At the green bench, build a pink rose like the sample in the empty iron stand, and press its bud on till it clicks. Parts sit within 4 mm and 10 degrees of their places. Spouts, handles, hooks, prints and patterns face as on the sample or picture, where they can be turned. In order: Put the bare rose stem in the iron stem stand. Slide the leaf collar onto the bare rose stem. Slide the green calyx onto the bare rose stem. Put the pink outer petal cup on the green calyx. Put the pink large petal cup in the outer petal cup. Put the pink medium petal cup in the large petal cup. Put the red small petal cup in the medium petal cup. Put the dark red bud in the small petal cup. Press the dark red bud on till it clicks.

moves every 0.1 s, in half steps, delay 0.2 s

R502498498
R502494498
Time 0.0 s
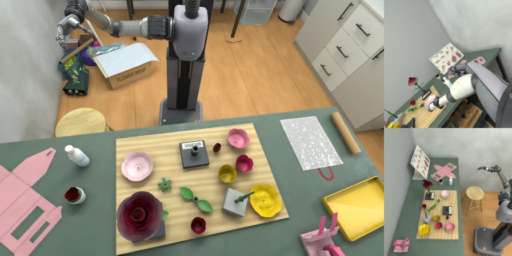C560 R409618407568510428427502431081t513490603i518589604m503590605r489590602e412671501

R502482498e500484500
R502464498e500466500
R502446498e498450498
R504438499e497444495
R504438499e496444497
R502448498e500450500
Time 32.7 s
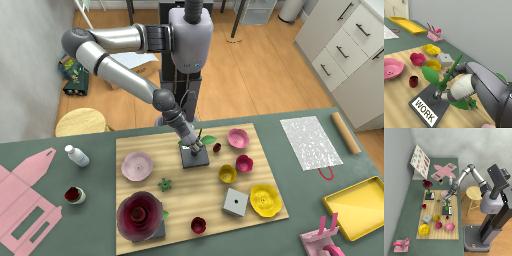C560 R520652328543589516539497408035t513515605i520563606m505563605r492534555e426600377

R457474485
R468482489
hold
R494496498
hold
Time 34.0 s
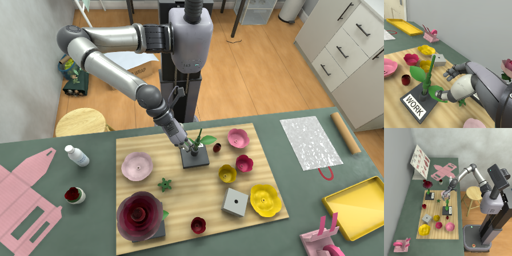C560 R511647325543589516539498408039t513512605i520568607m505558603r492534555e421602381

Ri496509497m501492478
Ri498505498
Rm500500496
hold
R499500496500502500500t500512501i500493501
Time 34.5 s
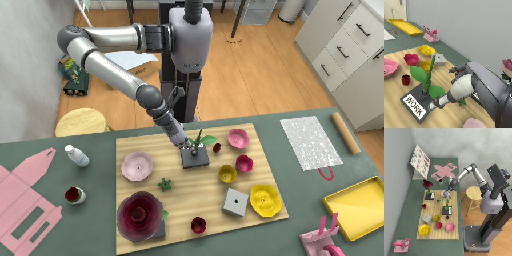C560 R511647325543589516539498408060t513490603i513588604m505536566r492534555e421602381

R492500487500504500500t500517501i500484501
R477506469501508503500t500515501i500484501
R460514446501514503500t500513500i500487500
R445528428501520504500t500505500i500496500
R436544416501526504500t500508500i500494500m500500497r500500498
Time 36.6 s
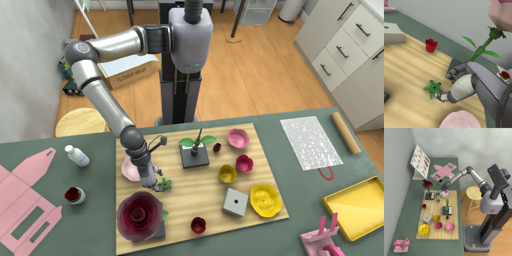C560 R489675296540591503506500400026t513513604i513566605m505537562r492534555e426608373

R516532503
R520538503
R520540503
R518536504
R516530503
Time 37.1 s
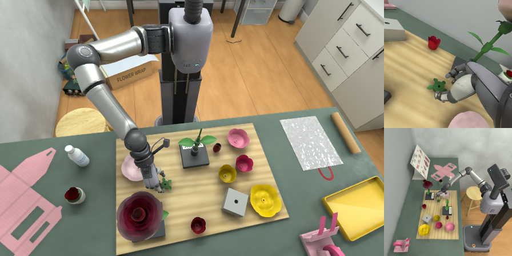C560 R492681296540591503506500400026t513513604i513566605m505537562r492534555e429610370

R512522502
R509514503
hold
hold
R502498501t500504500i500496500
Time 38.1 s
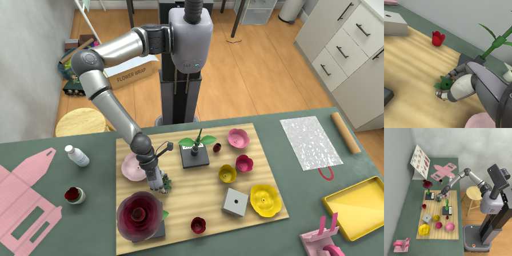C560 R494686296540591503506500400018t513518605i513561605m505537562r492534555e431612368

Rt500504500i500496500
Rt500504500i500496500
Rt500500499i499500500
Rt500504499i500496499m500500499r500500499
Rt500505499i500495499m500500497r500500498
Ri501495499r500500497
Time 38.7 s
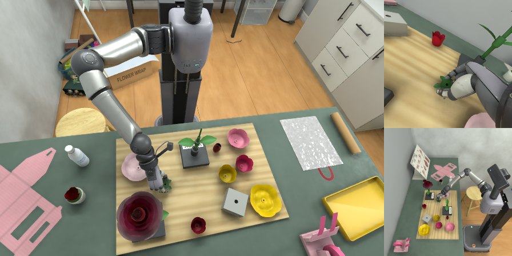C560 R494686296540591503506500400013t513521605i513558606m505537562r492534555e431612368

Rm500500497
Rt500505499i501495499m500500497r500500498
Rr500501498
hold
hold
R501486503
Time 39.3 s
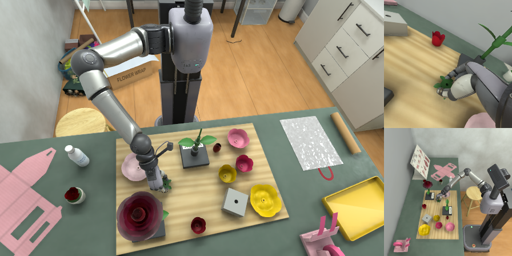C560 R494686296540591503506500400012t513522604i513557605m505537557r492535551e431612368

R503472503
R506448508498508499500
R510428514500516500500
R516412520500528500500
R522404527500538500500
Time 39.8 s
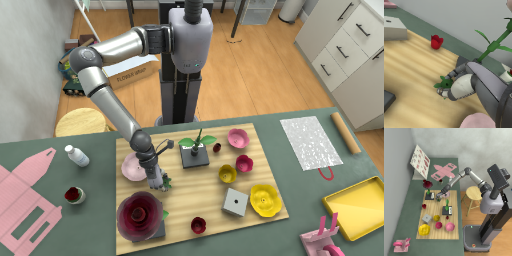C560 R495681296541591502504500400012t513522604i513557605m505537557r492535551e430610369

R526402530500544500500
R526402530500546500500
R526402530500544500500e514456507
R525402532500544500500e521452505
R529398533500544500500e530448504
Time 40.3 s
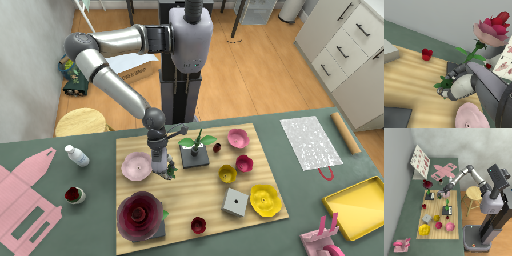C560 R499660301540591490475500403012t513522604i513557605m505537557r492535551e429601373

R532396536499544502500
R535400540499544502500
R538406543500544500500
R539420545500544500500
R542434549500544500500
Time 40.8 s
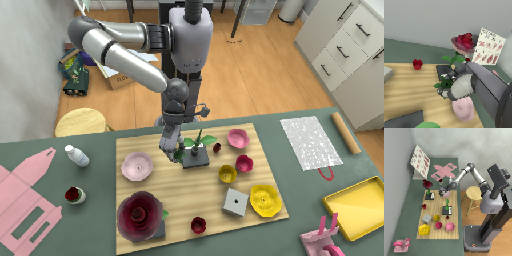C560 R505637309533591476442500419012t513522604i513557605m505537557r492535551e438587374

R546450552500544500500
R549464555502544501500
R555474561500542500500
R556482564500538500500
R549492555499526502500
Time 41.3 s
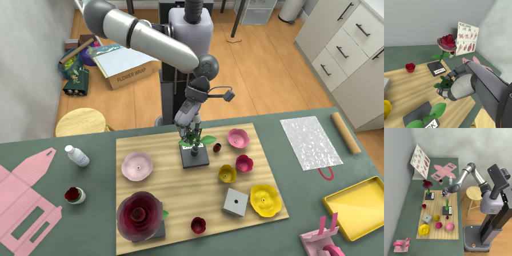C560 R515626320524591467418501442012t513522604i513557605m505537557r492535551e454576375

R535500540
R520504522
hold
R503500503
hold
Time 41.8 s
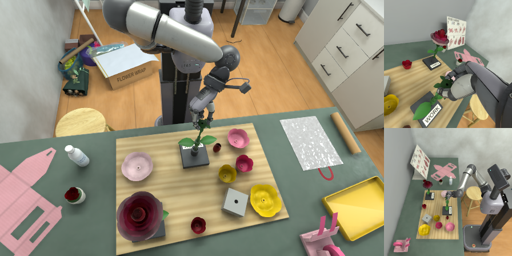C560 R521626328519591464412500452012t513522604i513557605m505537557r492535551e463573376

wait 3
R504504499502504501500
R505508498503506503500
R505514498
R504516499
R502516501
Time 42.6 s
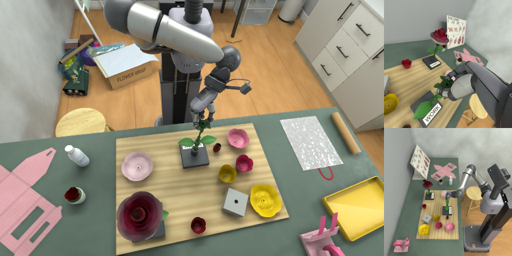C560 R522627327518592465411500454012t513522604i513557605m505537557r492535551e465573375

R501514503
hold
R501504503
hold
Rt501505499i500495499
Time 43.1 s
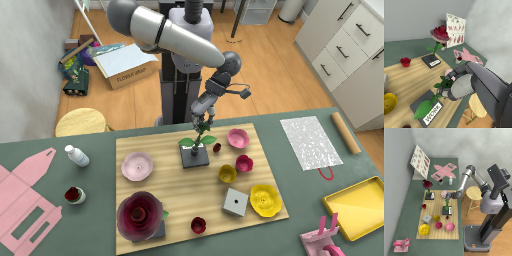C560 R522630327517592465411499454012t513522604i513557605m505537557r492535551e465574374

hold
hold
R502510501
R502522501
R502536501
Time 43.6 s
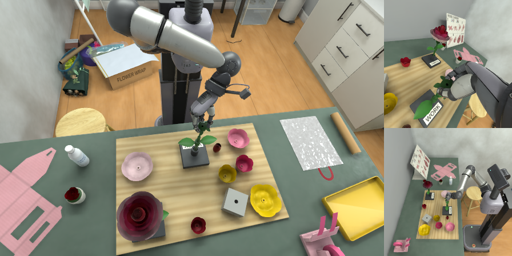C560 R522630327517592465411499454012t513522604i513557605m505537557r492535551e465574374

R499546502
R499550502502498501500
R499546502
R501536503
R501528503
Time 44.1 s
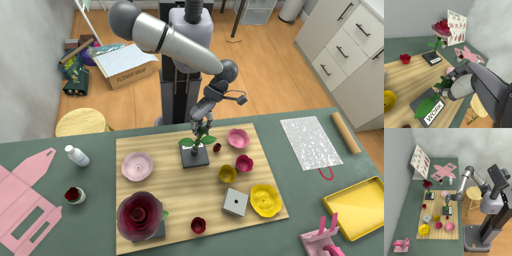C560 R522639327517592465411499454012t513522604i513557605m505537557r492535551e466577371

R502516501
R502508501
hold
hold
hold
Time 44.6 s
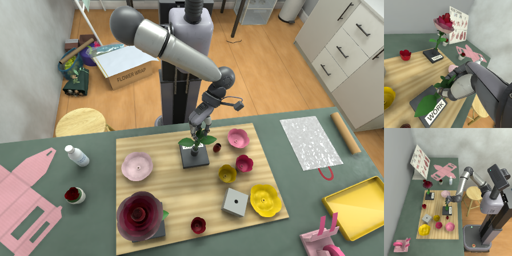C560 R522643327517592466412499453012t513522604i513557605m505537557r492535551e467578370

Rt500502500i500497500
Rt499500500i500499500
Rt500498500i500501500
Rt500497500i500503500
Rt500496500i500504500
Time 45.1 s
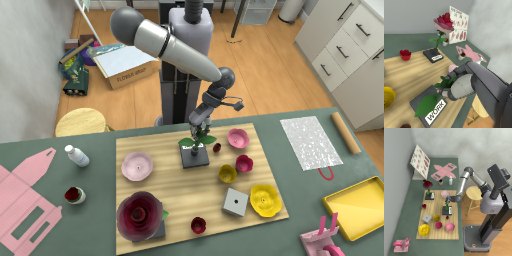C560 R522643327517592466412499453013t513521605i512557606m505537557r492535551e467578370

Rt500493500i500507500m500500501r500500501
Ri500506500m500500503r500499503
Rm500500504r500499504
Rm500500504
Rr500500502
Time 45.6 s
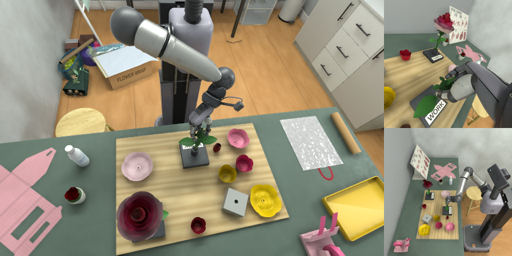C560 R522643327517592466412499453024t513514604i512565606m505536559r492534553e467578370

R501492503
R499480504m500500501
R495464513
R488452528
R485452537
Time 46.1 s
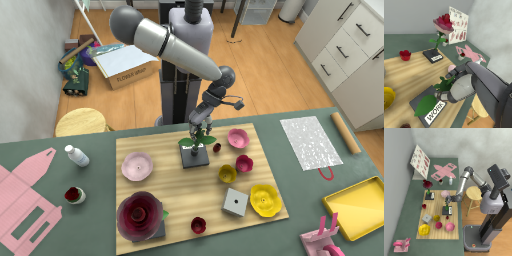C560 R521641328517592466412499453025t513513604i512566606m505536562r492534555e466577371

R482460538
R487476531
R494488517
hold
hold
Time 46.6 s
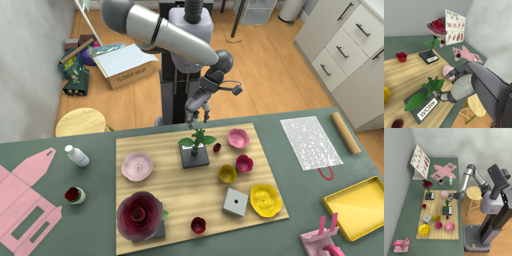C560 R518634334518592466412499453025t513513604i513566606m505536562r492534555e461574375

hold
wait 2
Rt500497500i501504500m500500503
Rt500490501i503512501m499503518
Rt500482500i504517500m499521535
Rt500480499i505516499m500541537
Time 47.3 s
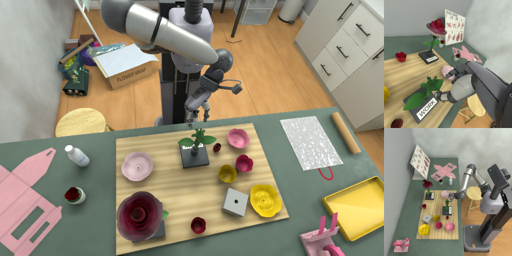C560 R518634334517592466412499453031t513510605i514571606m505536568r492534555e461573375

Rt500486498i505512498m501549523
Rm501532507
Rm501517500
hold
R499500502t500504501i500496501m500494500
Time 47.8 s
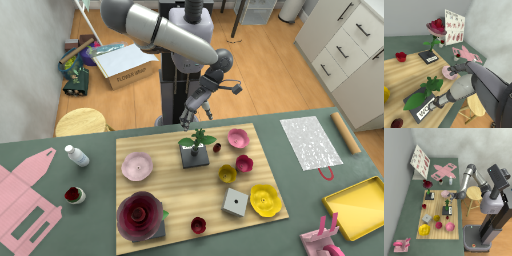C560 R518634334517592466412499453081t513490603i520589604m505586605r492534555e461573375

R489504500501504498500t500511501i500488501m500487500
R475510498499510496500t500514501i500487501m500487501
R449524493501518490500t500512500i500489500m500488500e453518494
R426536489501524484500t500511500i500490500m500488500e432528495
R403546486503532480500t500512500i500490500m500488500e411538501
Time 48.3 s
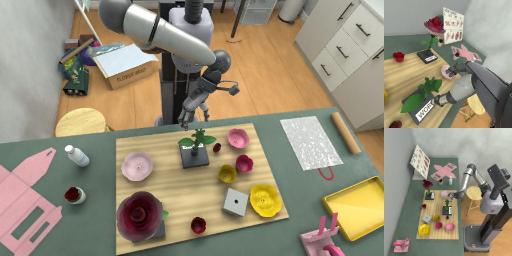C560 R514635334518592465409502458058t513503605i520575606m505574605r492534555e458575375

R393552486502536477500t500512500i500490500m500488500
R388556487502538475500t500511500i500488500m500489500
R390558487504538476500t500510500i500489500m500495500
R391560485504538476500t500504500i500493500m500496500
R393562486504538476500t500504500i500496500
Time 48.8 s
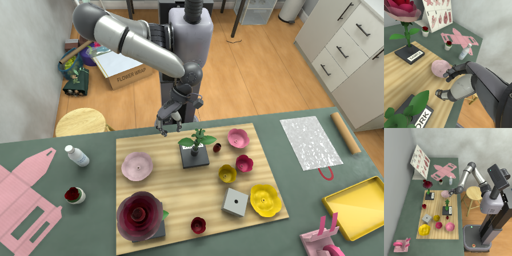C560 R494645331524589462404517479028t513518605i520560606m505558605r492534555e442582376

R393562486502538475500t500503499i500497499m500497499
R395564487502538475500t500505499i500497499m500497499r500500498
R395566485502538475500t500501500i500500499m500499500r500500501
R397568485503538478500i500501500r500500501
R403566487503536478500r500500501
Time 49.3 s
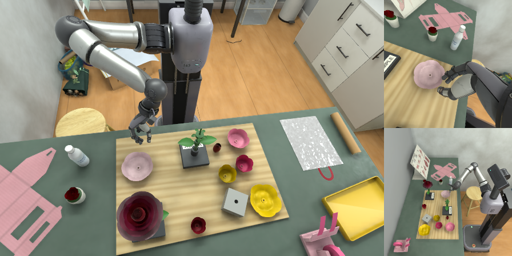C560 R468660327529585456408537510016t513525604i520553605m505553605r492534554e419600386

R411560488503532480500m500501500
R431546491501526484500
R453530494501518490500
R477516498
R492506499
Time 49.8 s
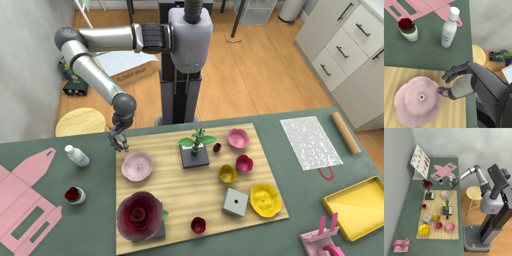C560 R450672324531581451419549531018t513524605i520554605m505555605r492534556e410613394

hold
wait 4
R503498499
hold
R503498499
hold
